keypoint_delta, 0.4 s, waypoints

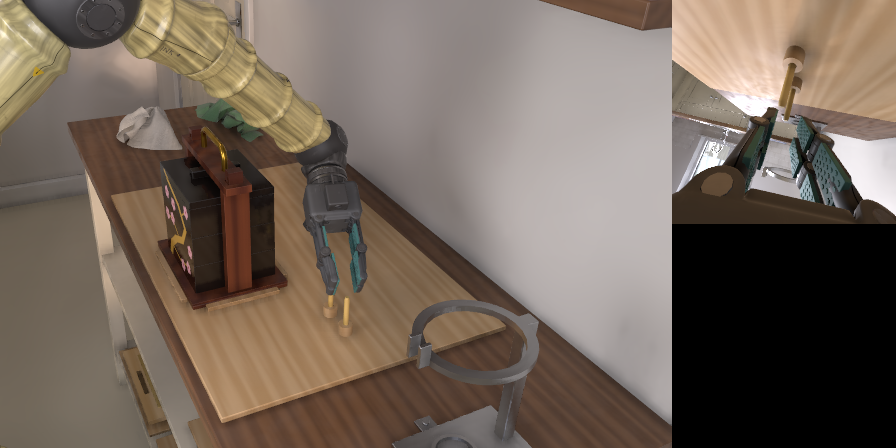R 33 560 843, 18 54 -82, 98 -1 22, 28. Base. Camera 1517, 2 49 87, 100 -4 0

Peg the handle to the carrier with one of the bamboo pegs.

R503510484528500507473501495
